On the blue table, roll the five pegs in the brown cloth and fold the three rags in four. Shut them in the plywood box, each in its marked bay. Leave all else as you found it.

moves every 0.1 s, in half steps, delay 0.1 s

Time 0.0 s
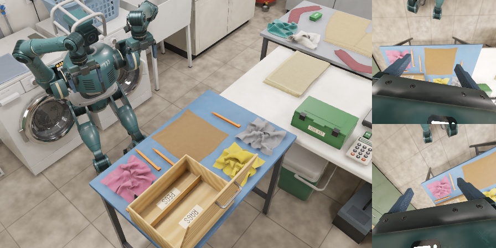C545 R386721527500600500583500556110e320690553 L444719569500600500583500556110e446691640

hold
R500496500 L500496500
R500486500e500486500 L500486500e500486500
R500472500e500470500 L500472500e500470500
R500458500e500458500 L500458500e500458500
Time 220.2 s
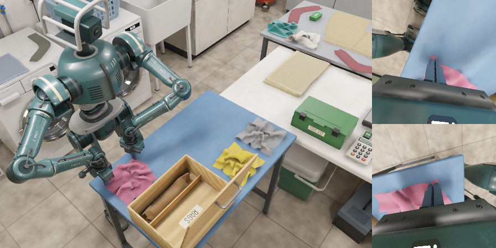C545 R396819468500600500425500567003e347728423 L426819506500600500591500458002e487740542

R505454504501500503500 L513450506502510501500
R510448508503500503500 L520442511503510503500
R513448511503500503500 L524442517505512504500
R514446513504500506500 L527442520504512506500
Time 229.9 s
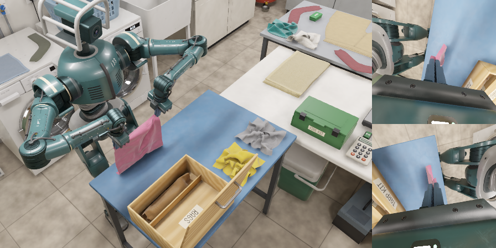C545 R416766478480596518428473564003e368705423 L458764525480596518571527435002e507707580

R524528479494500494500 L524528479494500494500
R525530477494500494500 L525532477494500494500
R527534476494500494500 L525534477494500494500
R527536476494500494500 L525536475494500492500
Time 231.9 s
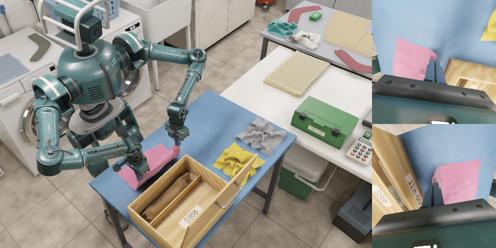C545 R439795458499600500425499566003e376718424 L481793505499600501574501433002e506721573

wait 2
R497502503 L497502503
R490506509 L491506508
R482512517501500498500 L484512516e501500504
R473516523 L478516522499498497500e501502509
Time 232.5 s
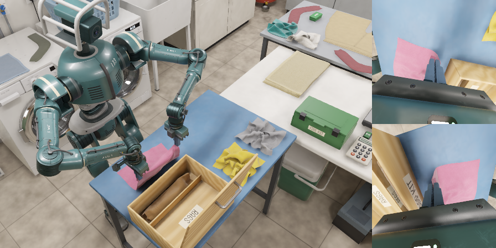C545 R438796459500600500425500566003e376718424 L480794506499600501574501433002e506721574

R470518526 L473518524e501508511
R469520528 L472522526e501510511
R472522526 L475524525
R470526526 L475528525
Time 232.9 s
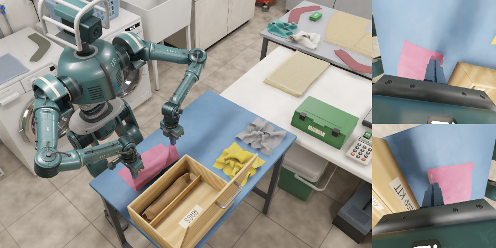C545 R432800465500600500425500566003e373720424 L474798511500600500575500434002e506722576

R471528524e497510501 L473530524
R473528523 L473530523
R475528523 L475530523
R475530523 L475532523
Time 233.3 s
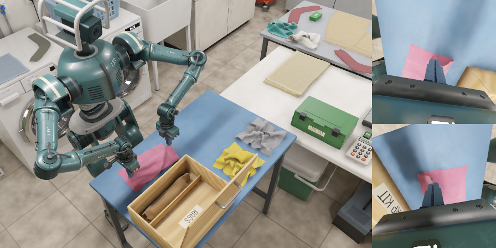C545 R426805469501600500425500566003e372722424 L468804516500600500575500434002e506726577

R475530523 L476532521
R476530521 L476534521
R476530519 L478532520
R479530518 L479530518
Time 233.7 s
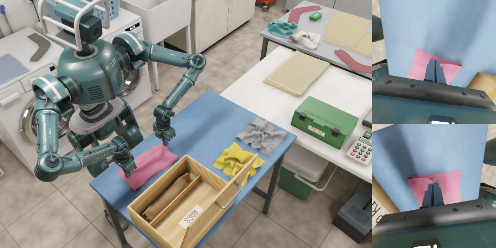C545 R421812474501600500425500567003e372727425 L463811521500600500575500434002e505730578

R485522514 L485524514
R490514509 L490516509
R494506504 L496506505
hold
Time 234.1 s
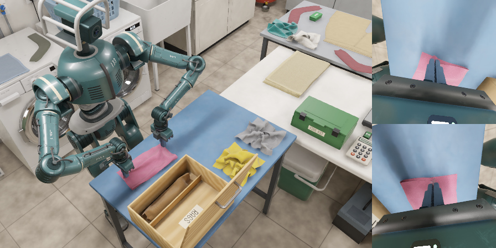C545 R418816477501600500425500566003e371730425 L461816523500600500575500433002e504733578

L500500500
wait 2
R497500501504502506500 L500500500504500506500
R497500503509502511500 L499500502511500512500
R494498504515500518500 L499500502517500518500
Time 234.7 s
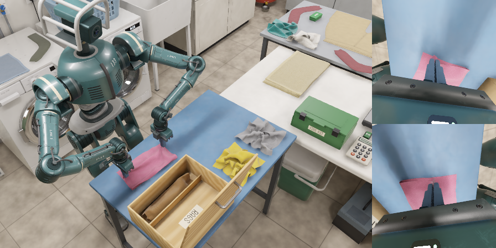C545 R417816477499600501426498567003e371731425 L460816523499600501575502433002e504734578

R493496508521500524500 L497498503522500522500
R493498508521500524500 L497500503520500522500
R493502508517500518500 L497502503515500518500
R494510504503500503500e506502502 L497512503502500505500e499500496
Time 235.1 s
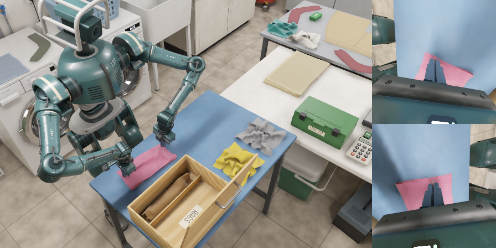C545 R416816478484598514428478566003e373730426 L460816524484598514573521435002e504733576

R497516501491500490500e502500501 L499518502491500490500
R500516500481500481500 L502516501482500479500
R500510500478500478500 L502510501479500476500
R501506498480500478500 L501504498482500479500
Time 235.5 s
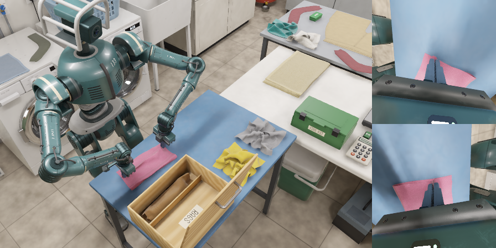C545 R415818479487599511427484566003e374731426 L460818524488599510574516434002e504734576

R501504498484500484500 L501502498486500485500
R500502500492500491500 L501502498492500491500
R500500500
hold
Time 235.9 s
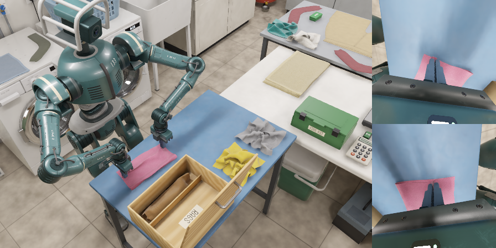C545 R416819479500600500426500567003e373732426 L460819524500600500575500434002e504734578

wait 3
R500502500
hold
R500504500500500500510 L500502500500500500511
R497502503 L499502502
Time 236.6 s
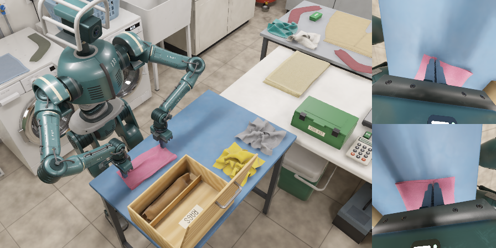C545 R416819479500600500426500567003e372732426 L460819524500600500575500434002e503734577

R494502506500500500514 L496502505500500500511
R492502506 L494500506
R492502506500500500508 L494500504500500500505
R491502508 L496502505
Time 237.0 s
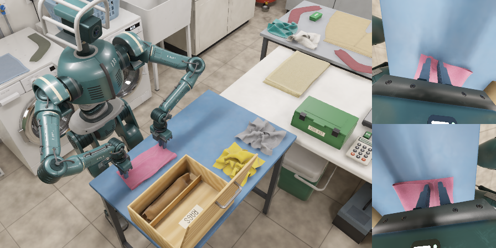C545 R415819479500600500426500567021e372733426 L459819525500600500575500434017e503735578

R494502506500500500508 L496502505500500500505
R491502508 L494502504
R491502508500500500508 L494502504500500500505
R491502508 L494502504
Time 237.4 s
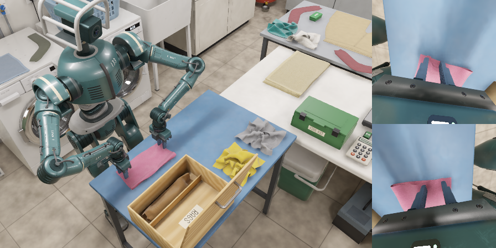C545 R413819481500600500426500567036e372733426 L458819525500600500575500434027e503735578

R494502504 L496502505
R494502504
hold
L499502502
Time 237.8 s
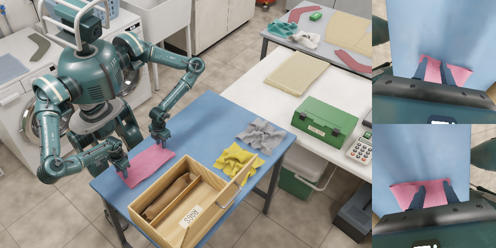C545 R412819482500600500426500567044e371734426 L457819526500600500575500434032e503735578

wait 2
R500498500 L500498500
R500494500 L500494500
R500486500 L500488500
R499480502 L500482500
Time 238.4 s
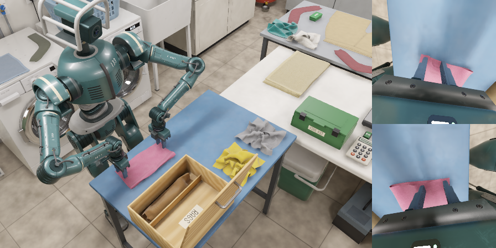C545 R412819482500600500426500567044e371733426 L457819526500600500575500434032e503735578

R501480504500502500500 L502478494500506500500
R502482507500508500500 L502480488500512500504
R504484514500520500500 L502484475499520502500
R506486521500528500503 L503488467499528502504
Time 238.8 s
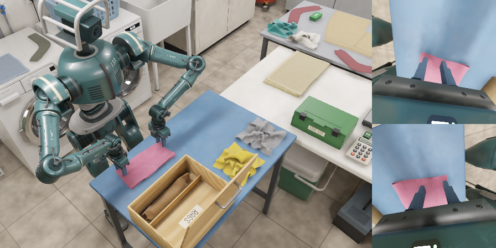C545 R412815483500600500427500569044e371732426 L458815525500600500572500431035e504733578

R504490525501534498500 L505490461499534502500
R504492527503536499500 L505490460500536500503
R504492527503536499500 L506490458500536500500
R505490527501536498500 L506490458499536502503
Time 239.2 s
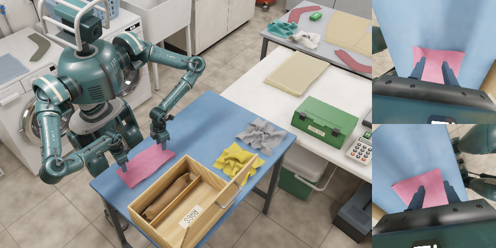C545 R413812487501600500445500584047e373735427 L458812518499600500555501416042e504731572

R505490527501536498500 L503490459499536502500
R505490527501538498503 L504490457497538501503
R504492527500536500500e520518511 L506490458497538501500
R505492527500536500500e521516512 L505492460499536502500
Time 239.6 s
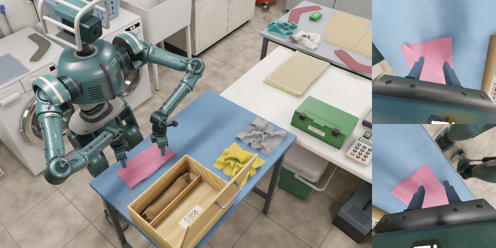C545 R414810493502600500469500595050e375739429 L460810509498600500531501405048e503728565

R509494524501536498500 L502492463499536502500
R512496521501538498500 L498494463499538502500
R518498517501538498500 L491500470499538502500e489494469
R523502512500536500500 L488502475500536500503e488496468
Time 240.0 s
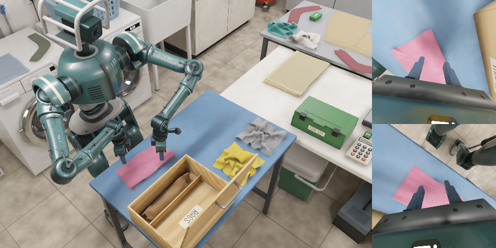C545 R415809498503600500495500600050e379743432 L460809501496600500504501400048e501727559

R526504509500536500500 L487502477500536500500e489494471
R526504509501536498500 L485502476499536502500
R526502509499536497500 L484504478499536502500
R526504509499538497500 L484504478499536502500
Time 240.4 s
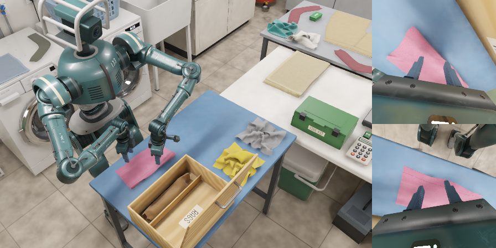C545 R421809500504600499521500598050e382747435 L458809496495600502478501402051e499726553

R526504509498536499500 L486504480500536500500
R526504509498536499500 L486504478500536500500
R526504509501536498500 L484504478502538501500
R526504509501538498500 L484504478501538503500
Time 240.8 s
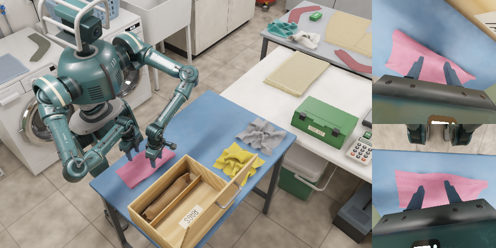C545 R426810502504600497546501589050e385752440 L455810491495600503454501411051e496727547

R525504508499536497500 L484504478499534502500
R525502508499532497500e518508517 L486504480499532502500
R519502506500524500500 L490502486500524500500
R512502502500516500500 L494502492500516500500
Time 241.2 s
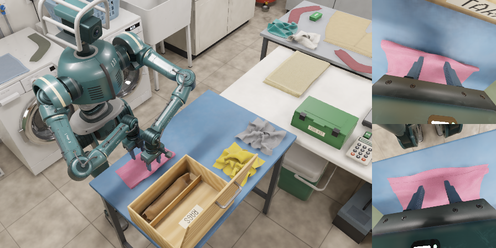C545 R431811504505600495568500574050e388755444 L452811487495600505433500426051e492728542

L498502495500508500500
R502500501
hold
hold
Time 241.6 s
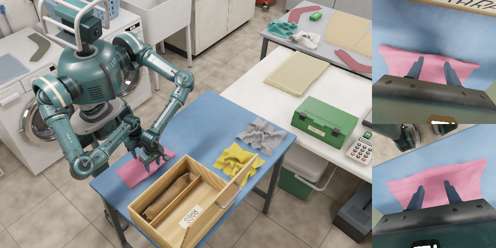C545 R433811505504600495573500569050e389755445 L451811485495600506427500432051e491728541

R498506499 L499504502
R499512497 L500512506
R499520496 L499520508
R499524496501500498500 L501522509
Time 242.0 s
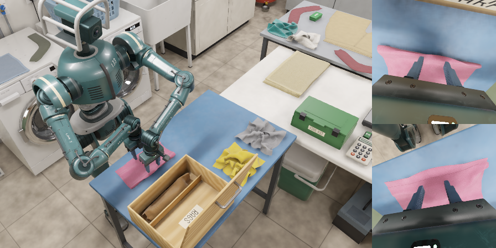C545 R433813504504600495573500569050e389756445 L451813486495600506427500431051e491728541

R497522497 L500520506
R498518499 L501518504
R500512500 L499514502
R500510500 L500512500
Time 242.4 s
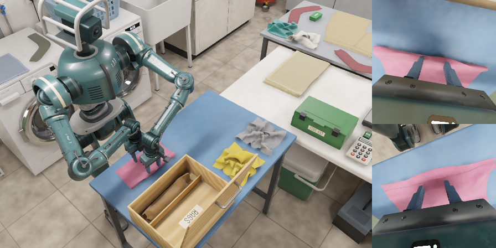C545 R433817504505600495573500569050e387757445 L451817487495600506427500431051e491731542

R500510500 L500508500498500499497
R500508500 L500506500
L500504500
hold
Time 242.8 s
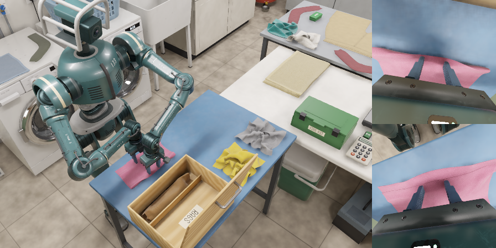C545 R432819504505600495573500569050e387758445 L451818487496600505427500431048e491732542

hold
hold
L500500500500500500503
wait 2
L500500500500500500497
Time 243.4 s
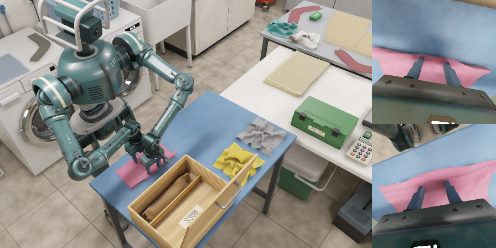C545 R432819504505600495573500569050e387758445 L451819487496600505427500431051e491732542

hold
R500502500 L500500500500500500490
R501504498 L500504500
R501506498 L500506500500500500510
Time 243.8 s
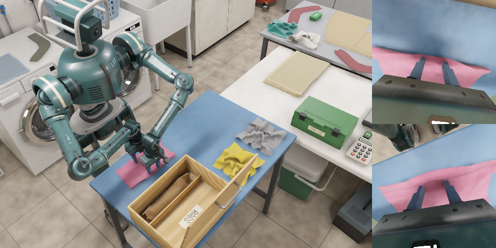C545 R432819504505600495573500569050e386758445 L451819487496600505427500431040e491732542

R500508500 L500508500
R500508500 L500508500
L499510502
R500508500500502500494 L499510502499500502495
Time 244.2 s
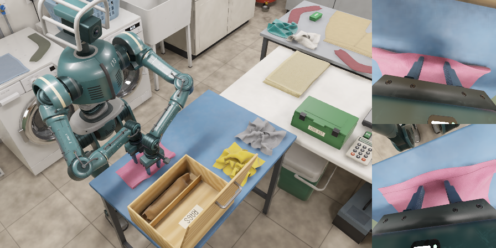C545 R433819504505600495572500569050e386758445 L450819487496600505427500431050e490733541

L499508502
hold
L500506500
R500506500500500500497 L500506500501500503496
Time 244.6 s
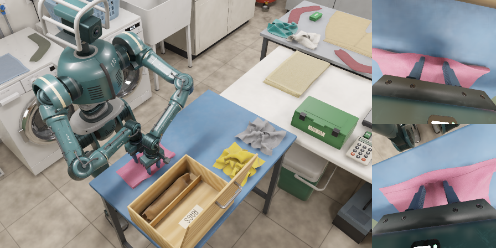C545 R433819504505600495573500568044e387758445 L451819487496600504427500431045e490733542

hold
hold
hold
R501506498501500498495 L499506502500500500495
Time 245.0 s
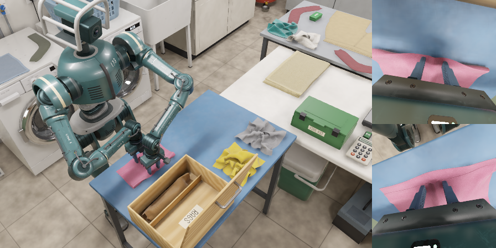C545 R433819504505600495573500568042e387758446 L451819487495600505427500431042e490733541

hold
R500506500500500500500
L499508502499500502500
R500506500500500500496 L499508502499500502497
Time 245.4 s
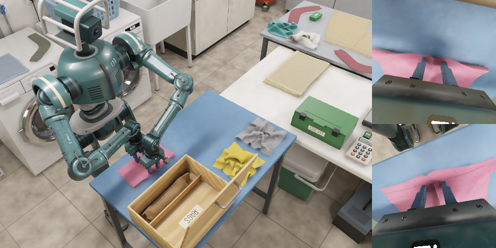C545 R433819504505600495573500568037e387758445 L451819487496600505427500431037e490733541

hold
L498506499
R501508498
R501508498500500500496 L497506501499500502495
L499508502
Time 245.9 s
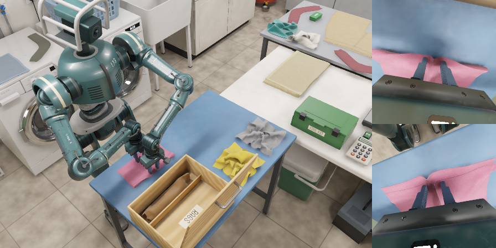C545 R433819504505600495573500569033e387758445 L451819487496600505427500431034e490733541

R500506500
hold
R498506499500500500495 L499506502502500501496
hold
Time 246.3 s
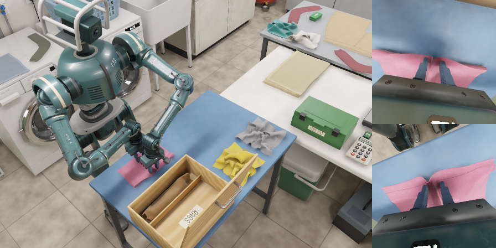C545 R433819504505600495573500568030e387758446 L451819487495600504427500431029e491733542

R499508497
hold
R498506499500500500496 L500508500499500502496
hold
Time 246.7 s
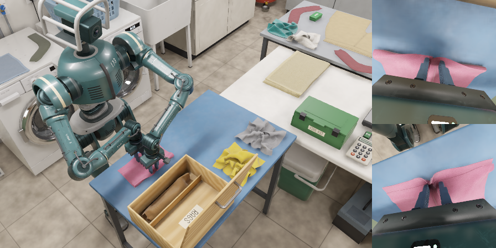C545 R433819504505600495573500569025e386758445 L451819487496600505427500431025e490733541

R500508500
hold
R500508500500500500496 L499506502500500500496
hold
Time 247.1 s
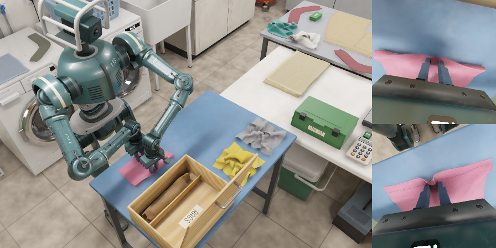C545 R433819504505600495573500569018e386758445 L451819487495600505427500431018e490733542

R500506500
L499508502
R500506500502500501495 L500508500502500501495
hold
hold
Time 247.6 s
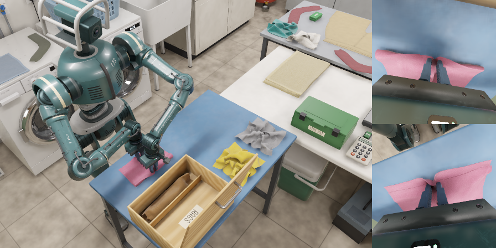C545 R433819504505600495573500569013e386758445 L451819487496600505427500431014e490733541

R500508500
R500508500500500500497 L499506502499500502496
R500506500500500500506
L501508503
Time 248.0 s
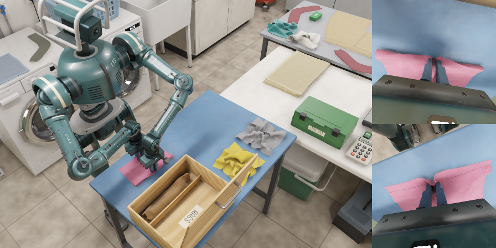C545 R433819504505600495573500569011e386758445 L450819487495600505427500431010e490733541

hold
R500508500500500500490 L501508503500500500495
L501508503502500501495
hold
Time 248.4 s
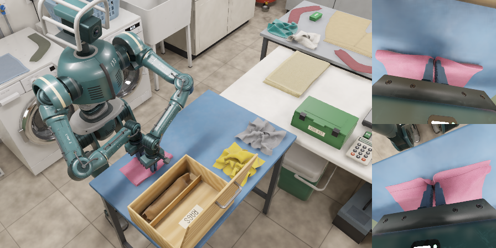C545 R433819503506600495573500569004e386758445 L450819487495600504427499432004e491733542

R497506501
L502506501
R497508501
hold
L502508501
hold
hold
hold
hold
L502506501
hold
R497506501
L502508501
hold
R497508501
L502506501
hold
hold
L502508501
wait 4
R497506501 L502506501
hold
R497508501
hold
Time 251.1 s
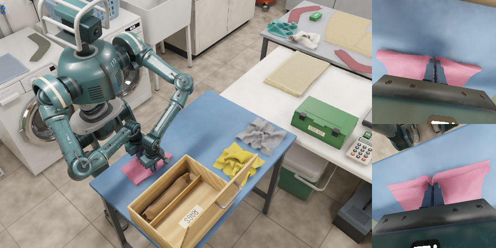C545 R433819503506600495573499569004e386758445 L450819487495600505427500432004e490733542

L502508501
hold
hold
hold
hold
R497506501 L502506501
hold
R497508501
hold
L502508501
hold
hold
hold
hold
R497506501 L502506501
hold
R497508501
hold
L502508501
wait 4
R497506501 L502506501
hold
R497508501
hold
hold
R497504501 L502504501500498500500
R497500501 L502500501
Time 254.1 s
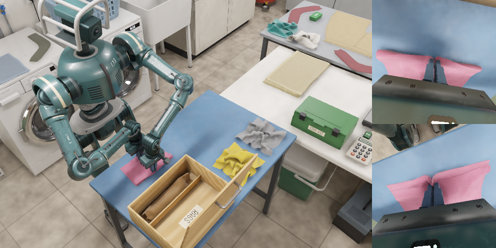C545 R433819503506600495573499569004e386758445 L450819487495600505427500431004e490733542

R497494501501498503500 L502492501500496500500
R497486501501494503500 L502484501501494498500
R497480501499494502500 L503478499499494497500
R497478501500494500500 L501476498498494499500
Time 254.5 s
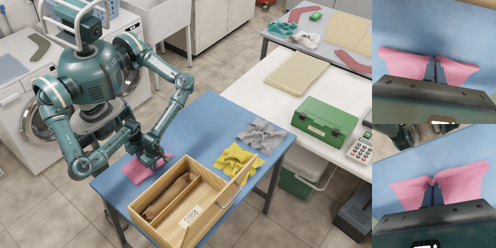C545 R433817504505600495571500571004e387758445 L450817488495600505429500429004e491732542

R500474500500494500500 L501472498500494500500
R500466500499494502500 L503464499500494500500
R501452498499494502500 L504452499500494500500
R501440498 L504440499500494500500
